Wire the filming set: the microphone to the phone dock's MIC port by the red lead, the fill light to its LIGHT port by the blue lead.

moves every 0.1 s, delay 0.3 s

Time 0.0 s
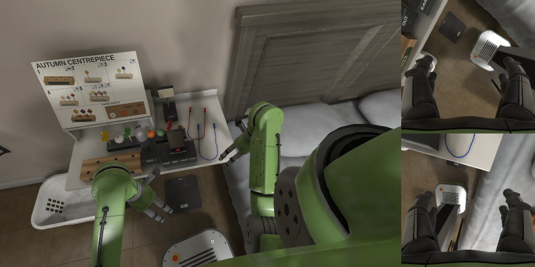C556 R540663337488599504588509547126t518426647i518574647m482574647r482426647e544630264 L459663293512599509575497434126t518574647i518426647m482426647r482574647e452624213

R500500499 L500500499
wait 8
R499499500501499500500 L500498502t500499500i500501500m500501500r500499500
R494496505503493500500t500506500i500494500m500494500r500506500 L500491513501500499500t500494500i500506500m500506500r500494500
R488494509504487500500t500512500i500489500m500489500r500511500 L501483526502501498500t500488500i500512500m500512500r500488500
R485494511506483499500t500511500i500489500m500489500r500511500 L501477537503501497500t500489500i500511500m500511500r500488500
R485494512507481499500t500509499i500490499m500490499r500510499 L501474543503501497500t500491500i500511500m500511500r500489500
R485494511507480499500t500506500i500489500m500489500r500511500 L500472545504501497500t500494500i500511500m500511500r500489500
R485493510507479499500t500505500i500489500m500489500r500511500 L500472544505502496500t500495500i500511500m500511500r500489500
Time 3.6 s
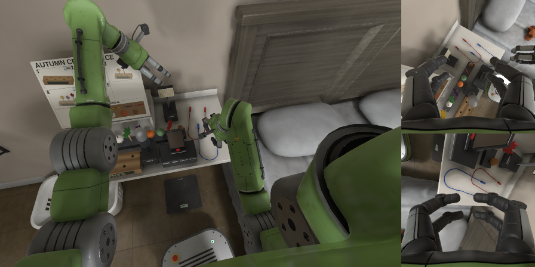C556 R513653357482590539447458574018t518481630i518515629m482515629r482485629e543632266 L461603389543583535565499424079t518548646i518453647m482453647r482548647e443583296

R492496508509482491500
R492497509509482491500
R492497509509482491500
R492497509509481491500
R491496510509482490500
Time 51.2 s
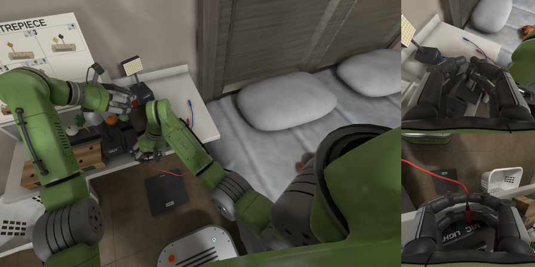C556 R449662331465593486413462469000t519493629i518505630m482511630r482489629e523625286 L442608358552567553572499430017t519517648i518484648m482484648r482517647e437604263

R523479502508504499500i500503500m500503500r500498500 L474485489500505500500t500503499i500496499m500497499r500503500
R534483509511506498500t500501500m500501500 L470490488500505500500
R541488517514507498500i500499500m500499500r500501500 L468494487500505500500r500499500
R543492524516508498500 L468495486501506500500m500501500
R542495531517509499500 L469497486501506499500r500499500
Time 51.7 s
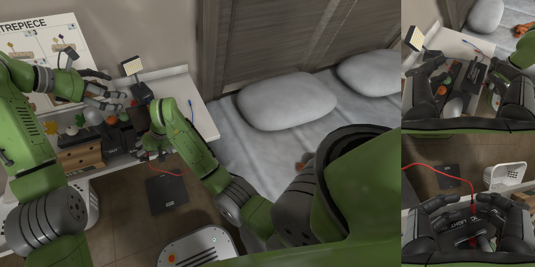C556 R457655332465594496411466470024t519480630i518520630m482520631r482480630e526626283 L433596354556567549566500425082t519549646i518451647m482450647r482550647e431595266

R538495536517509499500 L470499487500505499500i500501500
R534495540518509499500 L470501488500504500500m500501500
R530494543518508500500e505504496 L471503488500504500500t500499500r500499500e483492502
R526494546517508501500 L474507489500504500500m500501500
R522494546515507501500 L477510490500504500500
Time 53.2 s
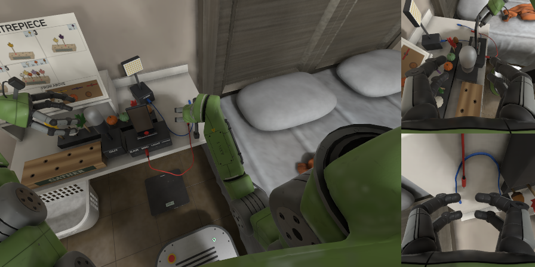C556 R489648374472579554404480480023t519481631i518519630m482519631r482481630e537632278 L402608341566564538550500413080t519548646i518452647m482451647r482548647e414589265

hold
hold
L502499499
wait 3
R499508500492500496500 L507505502t500496500i500505500m500504500r500495500
R498517501484499491500 L513511506
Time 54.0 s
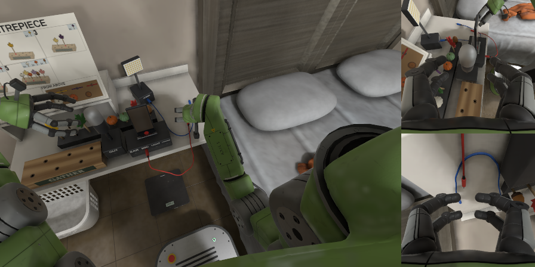C556 R489648374472579554404480480023t519481631i518519630m482519631r482481630e537632278 L402608341566564538550500413080t519548646i518452647m482451647r482548647e414589265

R497519502479497488500 L518517510i500505500m500504500r500495500
R497518502477497487500 L519519511t500497500i500505500m500505500r500495500
R497516502477497488500 L517516508t500495500i500505500m500505500r500495500
R497516502477497488500 L513512505i500505500m500505500r500495500
R497518502480498490500 L510507503t500495500i500505500m500505500r500495500
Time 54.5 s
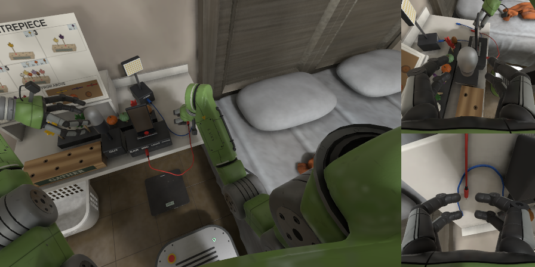C556 R488655375482592535402488482023t519481631i518519630m482519631r482481630e532628287 L407614344566565538550500413071t519544646i518457647m482455647r482544647e416593266

R497521501484498492500 L506504502t500495500i500505500m500505500r500495500
R499521500491499496500 L503501500t500495500i500505500m500505500r500495500
R500516499 L502500499t500495500i500505500m500505500r500495500
R501509499 Lt500495500i500505500m500505500r500495500
R501503499 Lt500495500i500505500m500505500r500495500
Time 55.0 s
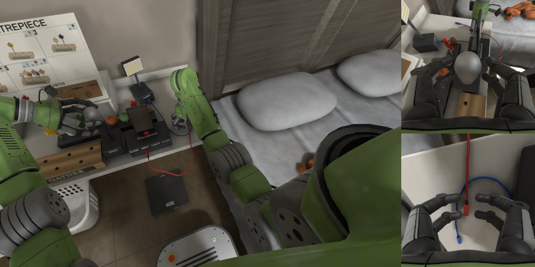C556 R486665375500600500402500479023t519481631i518519630m482519631r482481630e522616306 L412619347566565538550500413056t519536646i518464647m482463647r482536647e419599266

Lt500496500i500505500m500505500r500495500
Lt500496500i500505500m500506500r500495500
Rt500499502r500499501 Lt500496500i500505500m500506500r500495500
Lt500496500i500506500m500501500r500495500
Lt500496501i500501500r500495500
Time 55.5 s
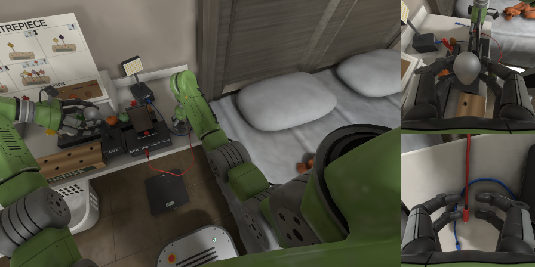C556 R486668375500600500402500480022t519481629i518519630m482519631r482481630e522616307 L412619347566564538550500413042t519529646i518471647m482469647r482529647e419599266

R501502499t500499502 Lt500496500r500500499
Rt500504501i500496500m500495500r500505500 Lt500495500
Lt500493497i500514496m500513496r500488496
Rt500499501i500496501m500495500r500505500 Lt500481492i500532487m500532488r500469488
Ri500496501m500495500r500505500 Lt500476489i500537483m500537484r500464484
Ri500495500m500495500r500505500 Li500535484m500535485r500466485
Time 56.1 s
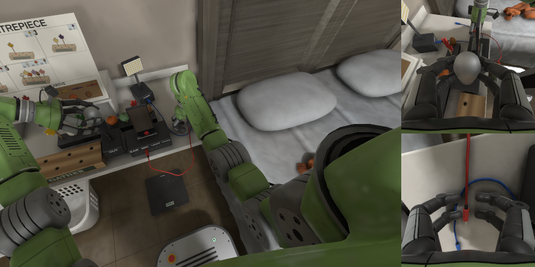C556 R486668375500600500402500480021t519482630i518519630m482518631r482482631e522616307 L412619347566564538550500413035t519523647i518472647m482470647r482527646e419599267

Ri500495500m500495500r500505500 Lm500534486r500466485
Ri500495500m500499500r500501500 Lt499478491
Ri500495500
Ri500495499m500501499
Ri500495499
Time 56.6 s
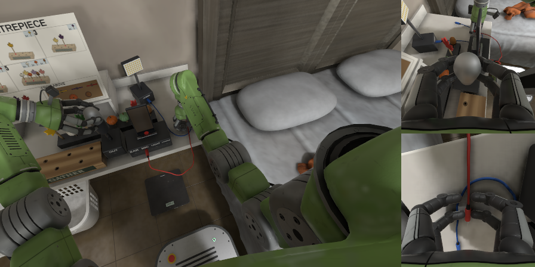C556 R486668375500600500402500480014t519483629i518513631m482512631r482487631e522616307 L413619347566565538550500413029t519521646i518476646m482473646r482524645e419599266

Ri500495500
Ri500495500
Ri500495500
Rt500503500i500497497m500496498r500505497 Lt500478490i500535484m500535485r500465485
Rt500507498i500493494m500490495r500511494
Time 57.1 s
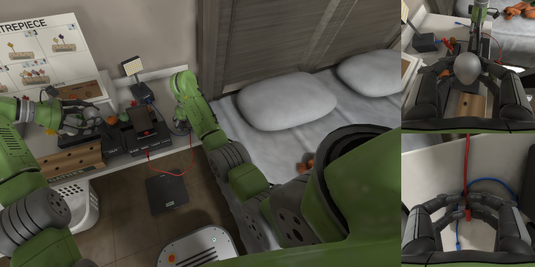C556 R486668375500600500402500480006t519483629i518505630m482512631r482486631e522616307 L413619347566565538550500413029t519521646i518476646m482473646r482524646e419599266

Rt500511496i500488490m500485491r500516490 Lt500477490i500536483m500537484r500464484
Rm500485491r500516491 Lt499476489i500537482m500538483r500463483
R500501498500499500500t500509497i500488492m500485492
R500496498i500487492r500516492
R500489497500500500500i500487491
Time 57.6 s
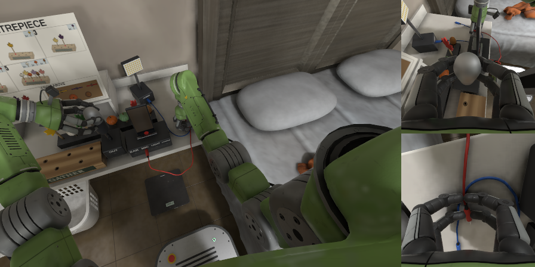C556 R486668375500600500402500480000t519486628i518501629m482510629r482488629e522616307 L412619347566565538550500413029t519521646i518476646m482473646r482524646e419599266

R501481496t500510495i500486490m500484491r500517491 Lt500475489i500538481r500462482
R502477492i500485490 Lt500472486i500542477m500542479r500458478
R503477490 Lt500471485i500544475m500544477r500456476
R502480489r500517490
R501486491m500483490
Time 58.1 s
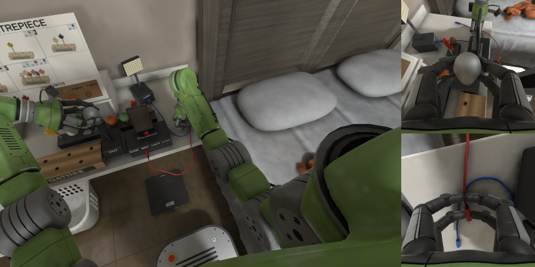C556 R486664374500600500402500479000t519487630i518502630m482510630r482489630e522615306 L413619347566565538550500413029t519521646i518476646m482473646r482524645e420599266

R501493495i500484489
hold
hold
Rt500510494r500518490
hold
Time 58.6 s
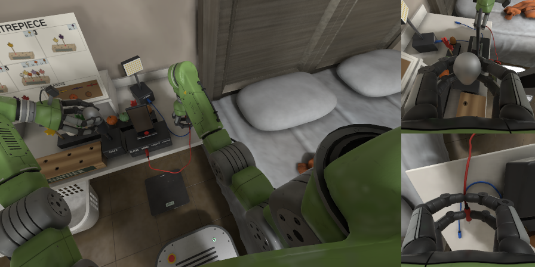C556 R487656370500600500402500479000t519487630i518502630m482510630r482489630e523612304 L413619347566565538550500413028t519520645i518476646m482473646r482523645e420599266

hold
hold
hold
R499495486500500502500 L501496499
R496491472499500504500 L501494499
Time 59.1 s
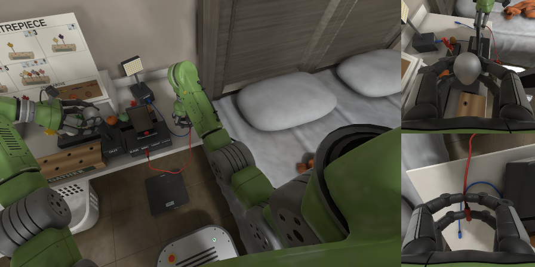C556 R487656370500600500402500479000t519487630i518502631m482510631r482489631e523612304 L413619347566565538550500413028t519520645i518476646m482473646r482523645e420599266

R494489461498500506500 L502494497t499470485i500545474m500546476r500455475
R492488457498500508500 L503494494
R488490456497500509500e511502474 L504495492
R483492455496499510500e509503476 L504495492
R478494457496499510500e507507479 L504495491
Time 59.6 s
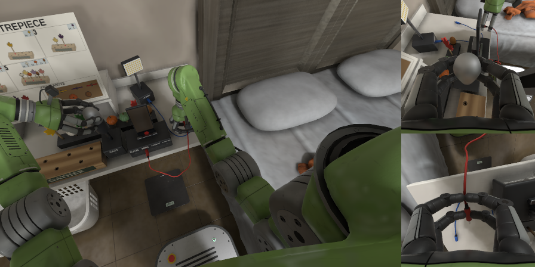C556 R485653358494600499402494479000t519487630i518502631m482510631r482489631e526613297 L413619346566565538550500413028t519520645i518477646m482473646r482523645e420599265

R473497458496499511500e505513482 L505496491t499475487i501541476r501455476e501500498
R468498462496499511500e502507491 L505497491e503500494
R465500466496499511500 L505496491
R462500470497500511500 L504497491
R460503473497500510500 L504498492
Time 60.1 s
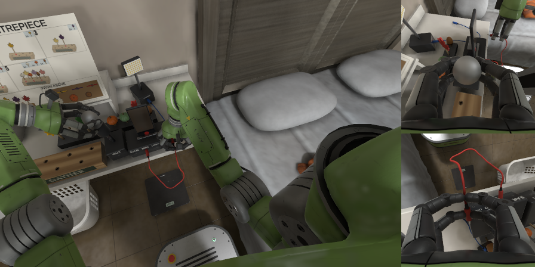C556 R473649337476597494405476479000t519487630i518502631m482510631r482489631e530617284 L415618343566565538550500413021t519517644i518480646m482473646r482524646e422599263

R460505476498499508500 L503498494
R461508478498499507500 L503499495
R464511479 L502500497
R466514480 L502501498
R468515481 Lt499477488i501537478m501543478r501458478
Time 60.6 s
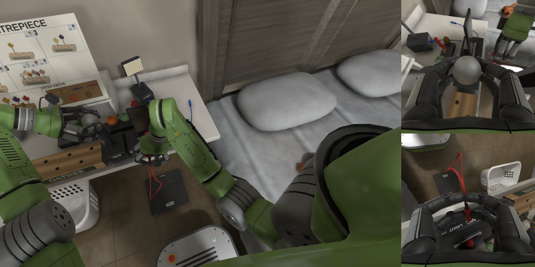C556 R453652323463592489410461479000t519487630i518502631m482510631r482489631e528624281 L416619340566565538550500413021t519517644i518480646m482473646r482524646e424600260

R470514484 Lt499476488i501538477m501544477r501457477
R472512487 L501501498t499475487i501540475m501546475r501455475
R474510490 Lm501546475r501455475
R478508492 Lm501546475r501455475
R481506493
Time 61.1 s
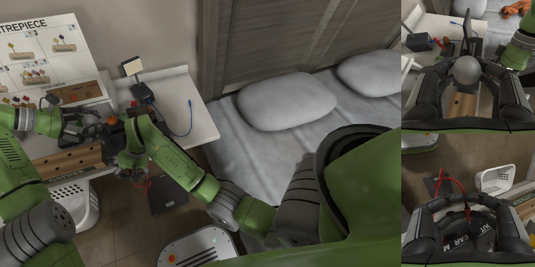C556 R435659314461591488411459479000t519487630i518502631m482510631r482489631e521627280 L416619340566565538550500413021t519517644i518480646m482473646r482524646e424600260

R489503496
hold
Re500506500
hold
hold
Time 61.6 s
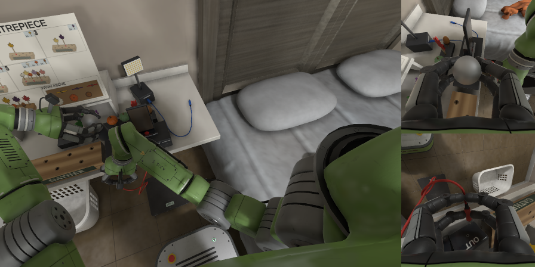C556 R426662311460591488411459479000t519487630i518502631m482510631r482489631e515627281 L416619340566565538550500413021t519517644i518480646m482473646r482524646e424600260

Rt500511494
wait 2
R502499501 L504501499500500500500
R504499502499500500500 L506501500499500502500
R505499504 L508501501499500503500
R506499504499499500500 L509502501499500503500
R505499503499499500500 L509502501499500503500
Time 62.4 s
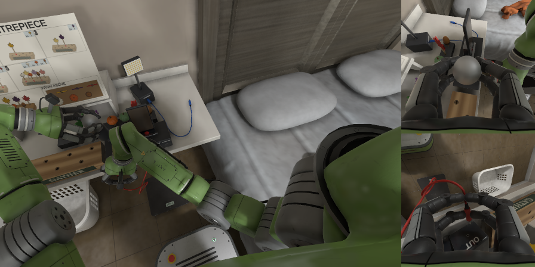C556 R426662311460591488412458479000t519488630i518502631m482510631r482489631e515628281 L416619340565565538550501413021t519517644i518480646m482473646r482524646e424600260

R505499503499499500500 L508502500499500503500
R504500502 L506501500499500502500
R503499501 L504501499499500501500
L503501499500500500500
R501499500
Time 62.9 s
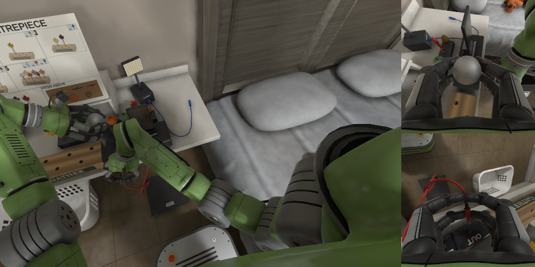C556 R428662313460591485412458479000t519488630i518502631m482510631r482489631e515628282 L420619341561571536550502413021t519517644i518480646m482473646r482524646e427600261

hold
hold
hold
hold
hold
Lt499476488i501540476m501546475r501455475
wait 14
Lt499476489i501540476m501547475r501455475
Li501540476m501547475r501455475
Li501540476m501547475r501455475
Li501540476m501547475r501455475
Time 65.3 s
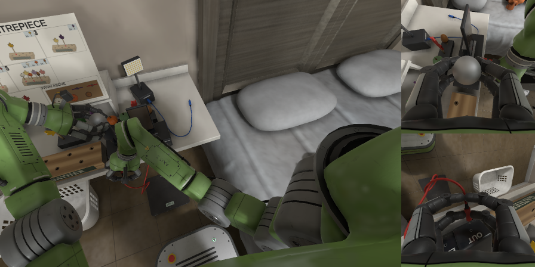C556 R428662314460591485412458479000t519488630i518502631m482510631r482489631e516628283 L421620341559572535550502413020t519517645i518481646m482473646r482524645e428600261

Li501540475m501547474r501455474
Li501540475m501547474r501455474
Li501540475m501547474r501455474
Li501540476m501547475r501455475
Li501540476m501547475r501455475
Li501540476m501547475r501455475
Lt499477489i501540476m501547475r501455475
Li501540476m501547475r501455475
Li501540476m501547475r501455475
Li501540476m501547475r501455475
Li501540475m501547474r501455474
Li501540475m501547474r501455474
Li501540475m501547474r501455474
Li501540475m501547474r501455474
Li501540475m501547474r501455474
Li501540475m501547474r501455474
R501499501500499500500t500513492i500480485m500479487r500521487 Lt499479491i501537478m501544477r501457477
R501499505500497500500t500514491i500479483m500478485r500523485 Lt499481492i501535480m501542479r501460479
R500499509500496500500i500478483m500477485 Lt499483493i501533482m501540481r501461481
R499499510 Li501532483m501539482r501463482
R498499510 Lt499484494i502531484m502538483r501463483
R498499508r500524484 Li502530485m502537484r502464484
R498498507 L501502498t499485494i502530485m502537484r502464484
R498498507 L501506498i502529485m502536484r502465484
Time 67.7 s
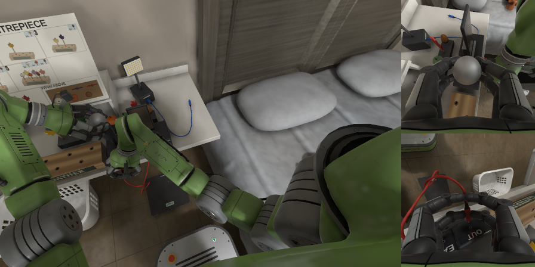C556 R428662317461591483413458475000t519488630i518502631m482510631r482489631e514626285 L421620341559572535550502413021t519517645i518481646m482473646r482524646e428600261

R498498508501499501500 L501509498i502529485m502536484r502465484
R499500508500498500500t499515490 L502511497i502529485m502536484r502465484
R498500509500497500500i500478482 L502511496i502529486m502536485r502466485
R497500510 L502511495t500483491i500530485m500535486
R497499511 L502511495
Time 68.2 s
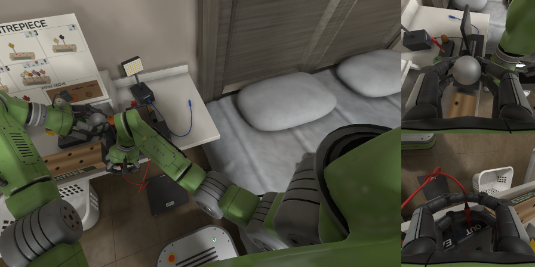C556 R426662320461591483413458475000t519488631i518502631m482509631r482489631e511625288 L420620342559572536550503413021t519517645i518480646m482472646r482524645e427601261

hold
hold
R500500503 L500511500
R501500500 L499511502
R502500498
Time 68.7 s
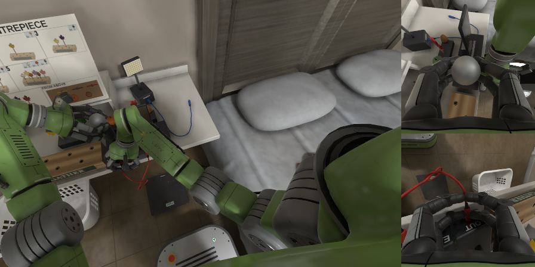C556 R425662323462590482414458473000t518488631i518502631m482509631r482489631e509624291 L420620341559572537550504413020t519515644i518479646m482471645r482522645e427601261

R502500497m500477484
hold
hold
hold
Rt501514491i500479483m500478485r500523485 L501503497t499489496i500522491m500526493r500477492
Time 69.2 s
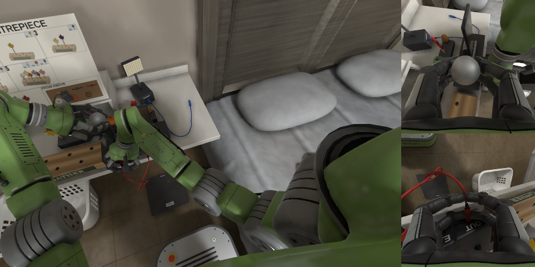C556 R426662322461591483414458473000t518488631i518502631m482510631r482489631e510624289 L420620342559572536550503413020t519515644i518479646m482471645r482522645e427601261

Rt501509494i500488490m500485490r500516490 L501498497t500497499i500507498m500508499r500493499
Rt500499498i500505497m500499497r500502497 L501497497t500501500i500499500m500500501r500500501
R503499497t500493500i500516499m500509499r500493499 Li500499500m500499500r500501500
R507491496501500500500t500492501i500518500m500510500r500491500 L501498498t500501499i500499499m500499499r500501499
R514481496503501499500t500494501m500509500r500491500 Lt500502499i500499499m500499499r500502499
R526478499505502499500i500506500m500504500r500496500 Lt500510501i500493500m500496500r500506500
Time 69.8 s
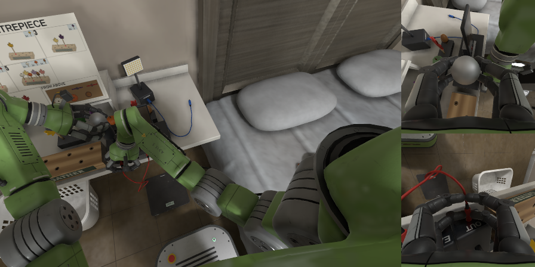C556 R426662322462591482413458473000t518488629i518504630m482511630r482488631e511624288 L421619341559572535550501413025t519517644i518477647m482468646r482524646e428600261

R539483502506502498500i500501500m500501500 Lt499517502i500486500m500488501r500515501
R551489505507503498500m500499500r500501500 Lt499521502i500479499m500482500r500518501
R558494510509503497500 Lt499517501i500485500m500487500r500514501
R560497516511504497500 Lt500510501i500492500m500495500
R558498523511504497500 L501498499i500499500m500501500
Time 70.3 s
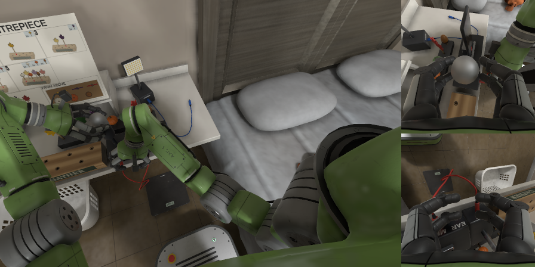C556 R439654322462592490412461472023t518480630i518520630m482520630r482480630e517625285 L421619341560572536550502413048t519530646i518466647m482460646r482534646e427600261

R554498531512504496500 L500486499m500504500
R550497537512504496500 L498473499501499500500m500505500
R545497543513505497500e507499498 L497464500502497500500e496487502
R540497547513505497500e505499500 L499462501504495501500e497494503
R536497550513505497500 L508463507505493500500
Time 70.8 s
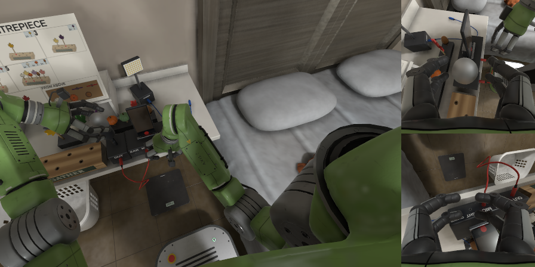C556 R467652334466593511409470471023t518480630i518519630m482519630r482481630e533628276 L420616341560572536550502413072t519544647i518456646m482453646r482544646e427598261

R532496553513505497500 L519468513504491499500
R526496556514505498500 L529478520503490498500
R521496559513505498500 L536487524502490498500
R514496560512505498500 L538495524500491497500
R507496561512504499500 L537498522498492496500
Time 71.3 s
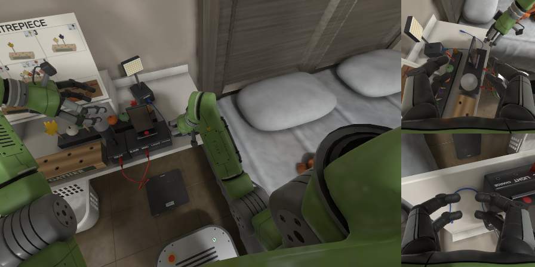C556 R485650361471590533406479474023t518480630i518519630m482519630r482481630e536628278 L424598346555569547560507420072t519544647i518456646m482456646r482544646e427594262

R500497561511504499500 L535501519498493496500
R496496558510503499500 L533502517498494497500
R494496547508503500500 L530504514499496498500
R495496534506502500500 L526502511
R498497519504501500500 L517501505
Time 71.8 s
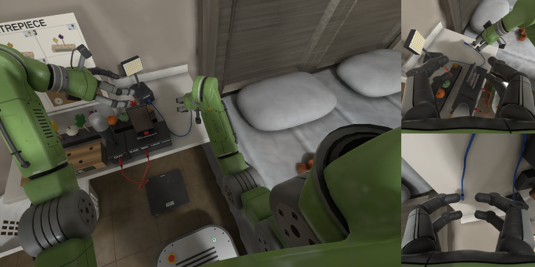C556 R489649392476583551404486477023t518480630i518519630m482519630r482481630e532628292 L442596358551567553571502430072t519544647i518456646m482456646r482544646e435597266

hold
R500499500
hold
hold
hold
